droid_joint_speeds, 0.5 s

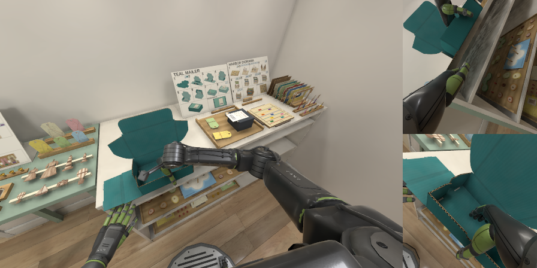R joints 58 14 -76 101 37 -82 52, 433 58 864, -11 -6 -99, 87 47 -13, 89, tips 15 -5 124, 22 99 125, 4 100 125, -13 100 121, -28 99 105. L joints -43 3 13 126 43 -28 -57, 291 261 754, 45 15 -88, -85 39 -36, 26, tips 55 -104 74, 26 -139 102, 4 -150 106, -17 -142 101, -40 -122 86. Torso joints 429. Base. Camera 98 -19 1404, 71 -16 -68, -22 -98 0

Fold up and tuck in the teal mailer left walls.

[0.00, 0.00, 0.00, 0.00, 0.00, 0.00, 0.00, 0.01, 0.000, 0.000, 0.000, 0.000, 0.000, 0.000, 0.000, -0.003, 0.002, 0.000, 0.000, 0.000, 0.000, 0.000, 0.000, -0.01, 0.03, 0.01, 0.14, -0.14, -0.09, 0.16, 0.72, 0.000, 0.000, 0.000, -0.001, 0.000, 0.000, 0.000, 0.000, 0.000, 0.000, 0.000, 0.000, 0.000, 0.000, 0.000, 0.000, 0.000, 0.000, 0.000]
